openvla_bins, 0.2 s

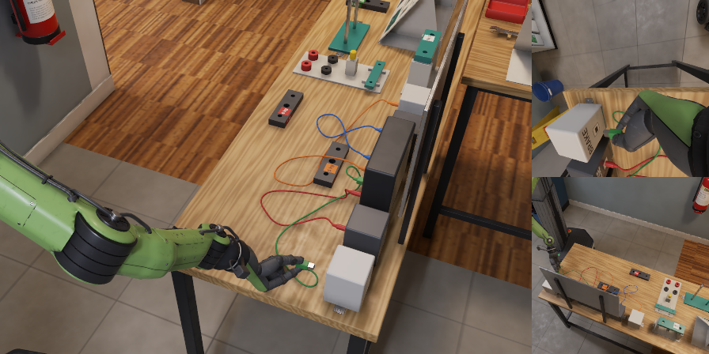R 64 182 1194, 90 -19 38, -8 80 60, 1, tips 15 36 124, 16 59 126, 7 44 63, -10 43 56. Base. Camera 1042, 0 -71 -71

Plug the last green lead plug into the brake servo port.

134 127 136 139 129 130 1 128 128 128 128 128 128 128 128 128 128 128 128 128 128 128
